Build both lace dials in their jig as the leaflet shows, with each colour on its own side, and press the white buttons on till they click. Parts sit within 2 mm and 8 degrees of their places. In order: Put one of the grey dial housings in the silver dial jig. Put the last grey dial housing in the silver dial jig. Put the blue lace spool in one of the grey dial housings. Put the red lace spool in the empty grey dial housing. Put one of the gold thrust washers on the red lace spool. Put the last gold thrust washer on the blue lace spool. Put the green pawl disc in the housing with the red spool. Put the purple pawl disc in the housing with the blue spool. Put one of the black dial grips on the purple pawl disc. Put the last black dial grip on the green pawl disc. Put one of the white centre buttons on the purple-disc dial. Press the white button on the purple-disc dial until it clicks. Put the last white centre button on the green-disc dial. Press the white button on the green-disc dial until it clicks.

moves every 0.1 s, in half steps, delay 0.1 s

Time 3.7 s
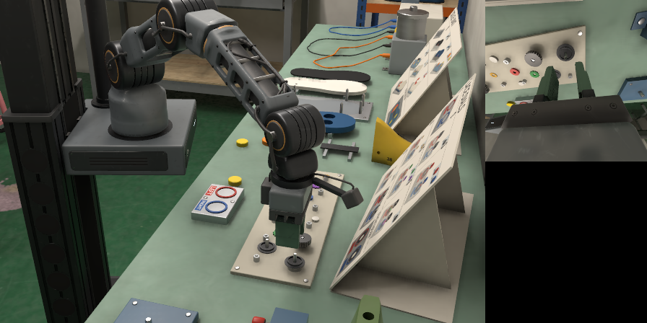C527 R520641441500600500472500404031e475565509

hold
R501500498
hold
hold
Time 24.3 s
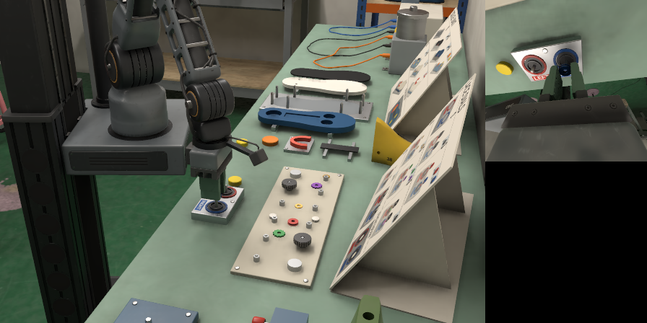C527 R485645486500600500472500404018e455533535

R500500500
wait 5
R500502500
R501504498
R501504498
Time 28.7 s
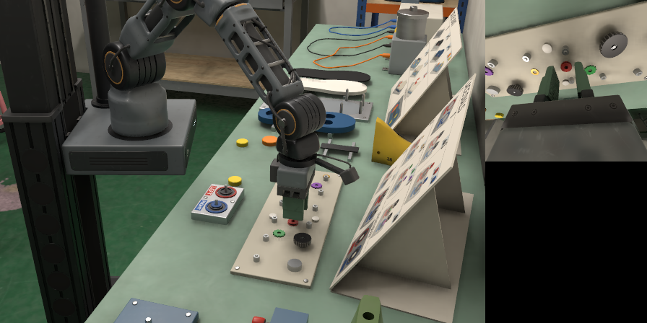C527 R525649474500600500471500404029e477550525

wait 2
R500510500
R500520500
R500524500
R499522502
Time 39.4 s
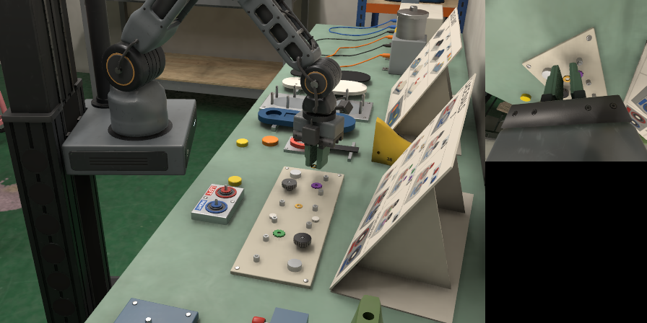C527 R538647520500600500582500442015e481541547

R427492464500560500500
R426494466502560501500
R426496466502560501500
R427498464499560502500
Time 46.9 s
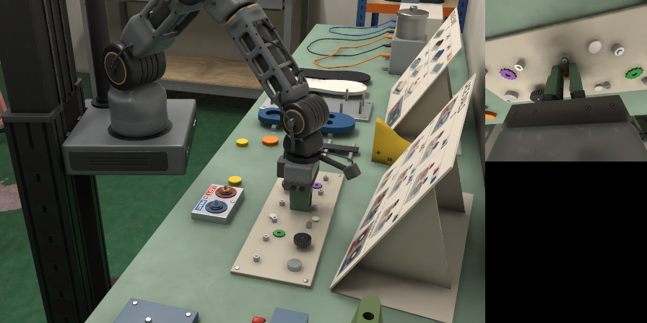C527 R529655490500600500471500404014e480548530

R494460501
R465462497
R434476492
R418486490
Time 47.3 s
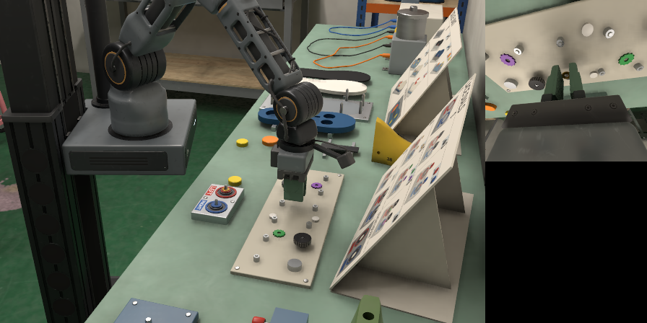C527 R524649489500600500471500404014e477544532

R415488490
R418492490
R418494490
R418496490
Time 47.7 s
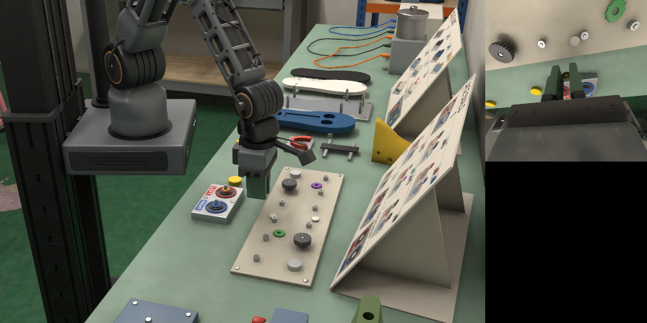C527 R505646487501600500471500404014e466538533

R420498491
R436502493
R456504495
R477502498
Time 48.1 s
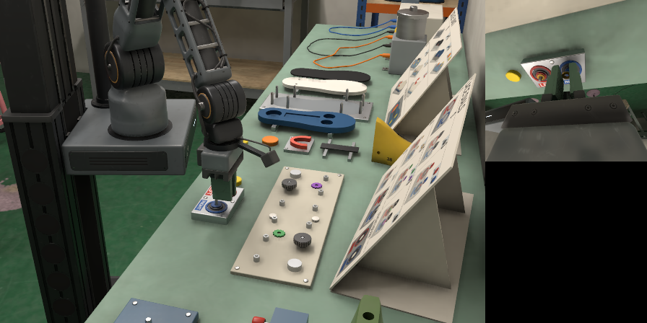C527 R490646486501600500471500404014e458534534

R491500499
hold
R500502500
hold
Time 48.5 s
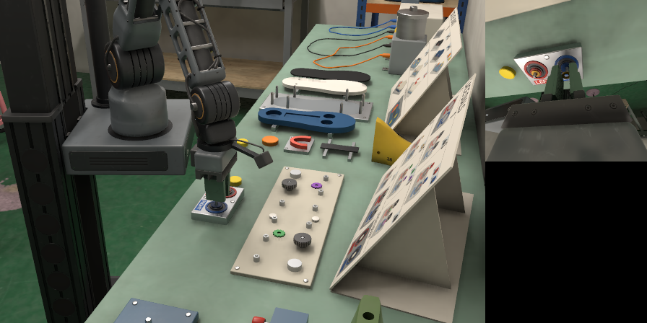C527 R488646485500600500471500404014e457534534

R500500500
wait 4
R500502500
R498504499
R498506499
R500506500
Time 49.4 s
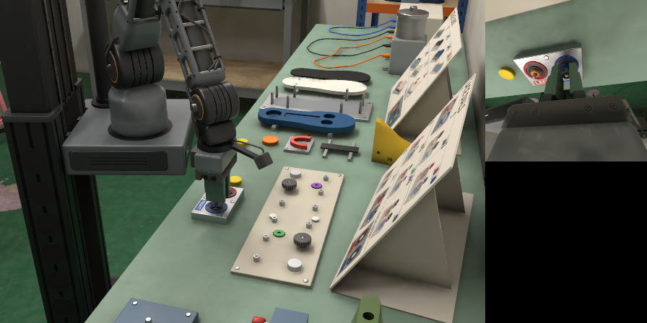C527 R488647485500600500471500404014e457534534

R500508500
R500510500
R500512500
R500512500
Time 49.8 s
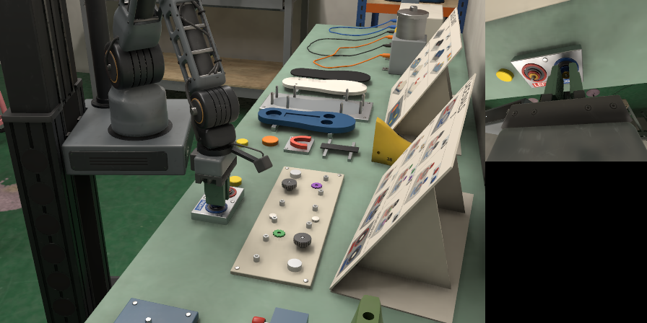C527 R487649485500600500471500404014e458535533

R500510500
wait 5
R500500500500500500510
R500500500500500500507
hold
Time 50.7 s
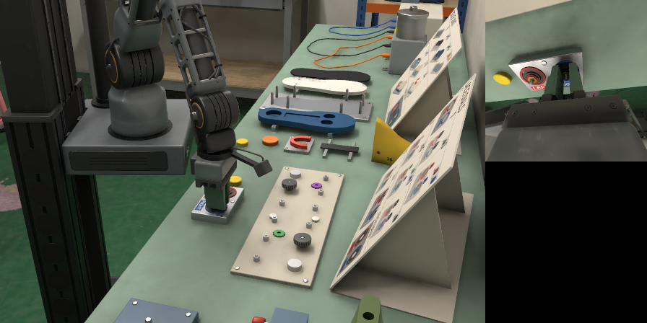C527 R487650485500600500471500404014e458536531

hold
hold
hold
R500494500
R500480500
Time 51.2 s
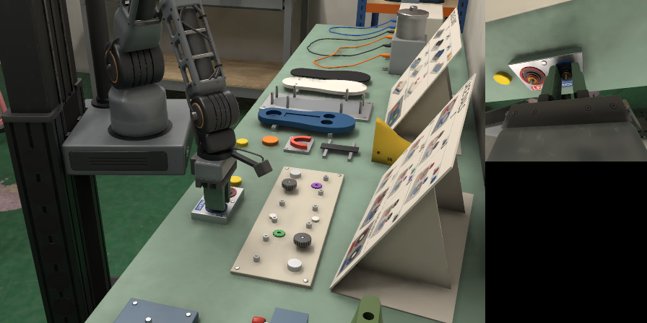C527 R487651485500600500471500404021e458536531

R513472492
R548480471
R576492454500500500511
R583502447
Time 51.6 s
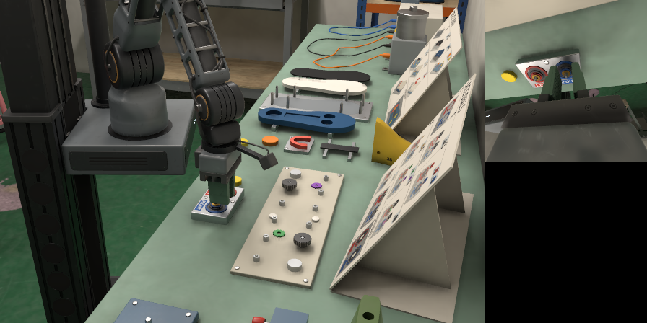C527 R492646482500600500471500404021e459536532

R583504447
R582508448
R574510452
R554510467
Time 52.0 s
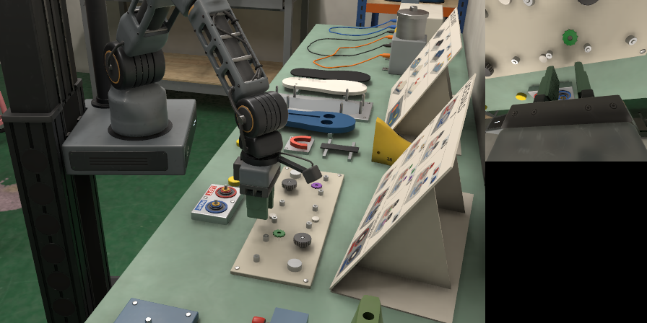C527 R511647471500600500471500404032e469545524

R532508479
R517504490
R506502495
hold
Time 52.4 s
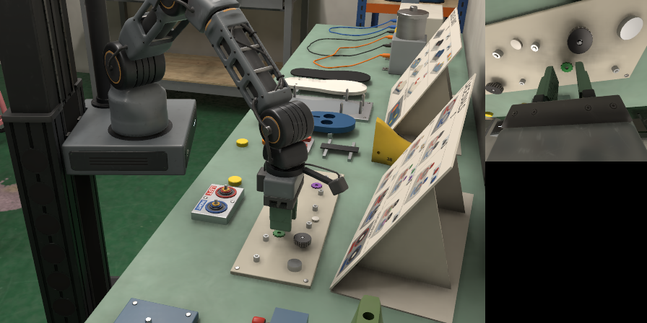C527 R519649465500600500471500404032e474552520

R500500500
hold
hold
hold
R500512500
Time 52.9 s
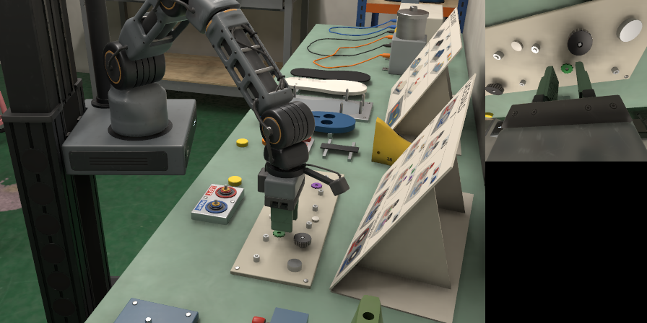C527 R519649465500600500471500404032e474552520

R500524500
R500528500
R500524500
R500514500
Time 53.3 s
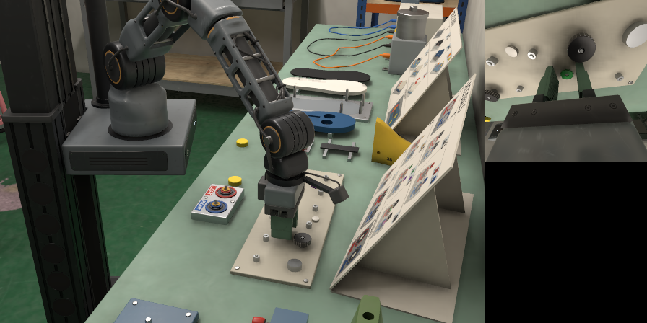C527 R519653465500600500471500404032e475554519

R500506500
hold
hold
R500500500500500500482
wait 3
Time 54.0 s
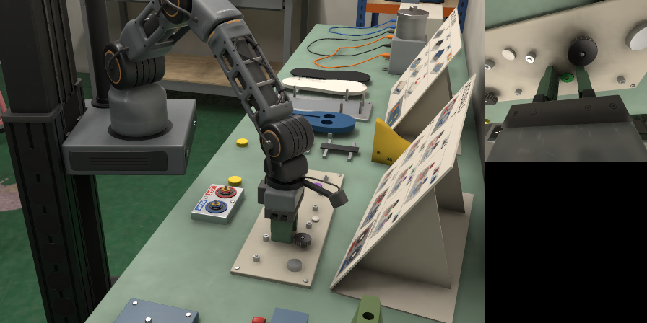C527 R519655465500600500471500404032e476555518

hold
hold
hold
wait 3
R500478500
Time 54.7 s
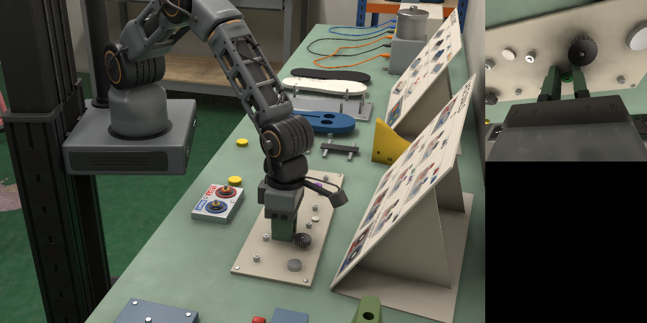C527 R519655465500600500471500404022e476555518

R496458505
R478462531500498500500
R459478557
R449484567500496500500
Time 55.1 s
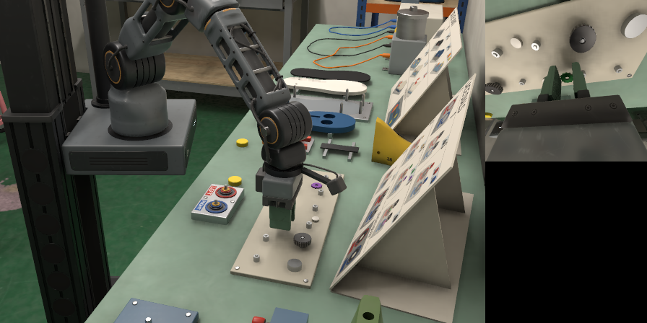C527 R517649468500600500472500404022e473550522

R448488568502496501500
R448492568502496501500
R448496568502496501500
R448498568502496501500
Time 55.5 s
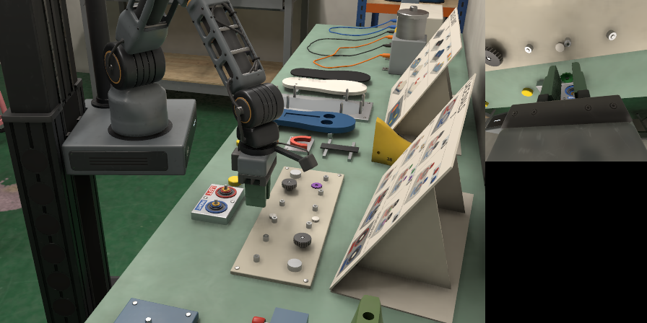C527 R506646483500600500474500403022e466539531

R450500565500496500500
R462500552500496500500
R474502536
R486504519
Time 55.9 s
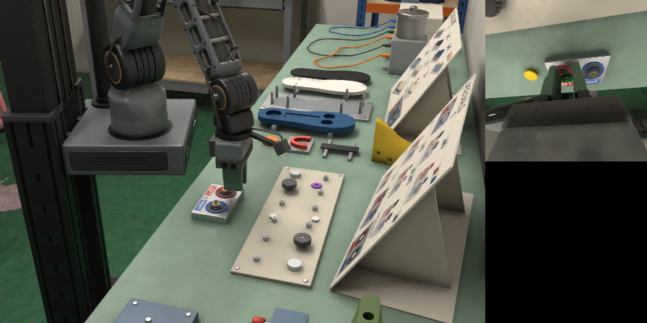C527 R495646497501600500477500403022e459532540

R494502508
hold
R500500500
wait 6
R500502500
R501504498
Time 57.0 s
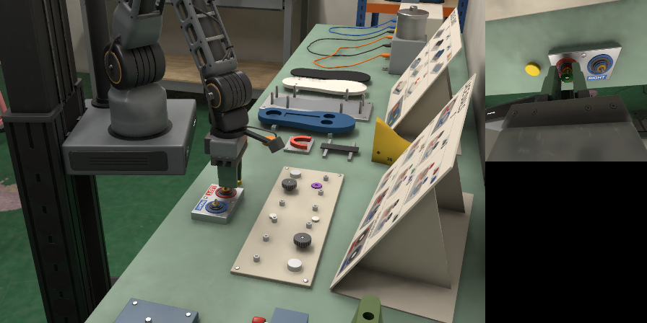C527 R493646499500600500477500403022e458531541

R501506498
R500508500
R500510500
R500510500
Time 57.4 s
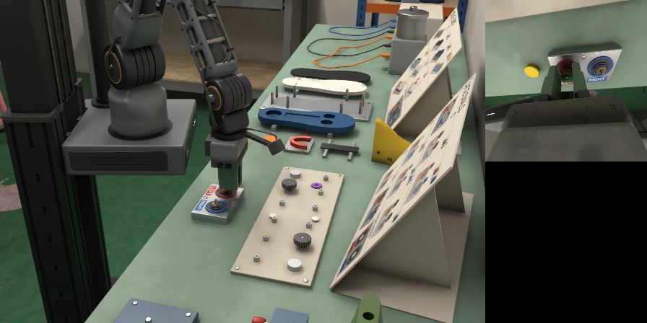C527 R493647499500600500477500403022e459532540

R500510500
R499510502
hold
hold
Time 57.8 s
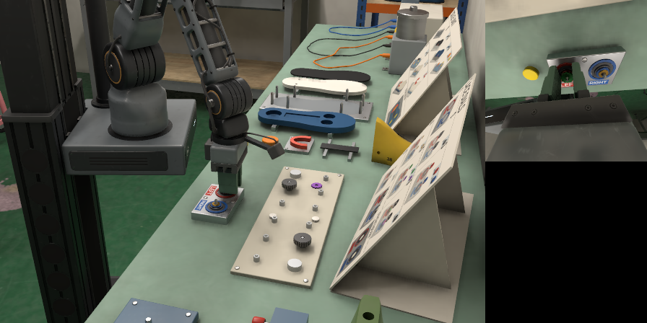C527 R493650499500600500477500403022e460533539

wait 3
R500500500500498500510
R500500500500498500507
hold
hold
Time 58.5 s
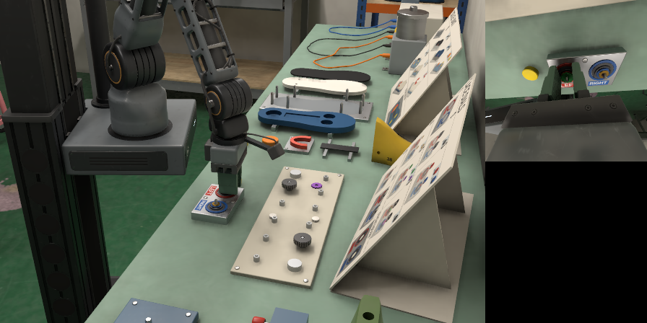C527 R493650499500600500478500402022e460533539

hold
hold
R500496500
R501484498499502502500
R510474503
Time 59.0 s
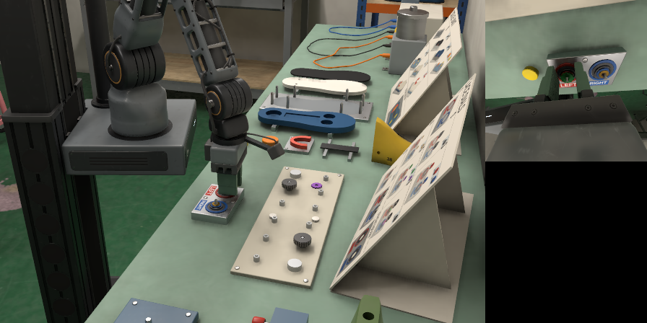C527 R493650499500600500478500402029e460533539

R545472513500504500500
R576476521500506500500
R590486526500506500500
R592494527501506498500
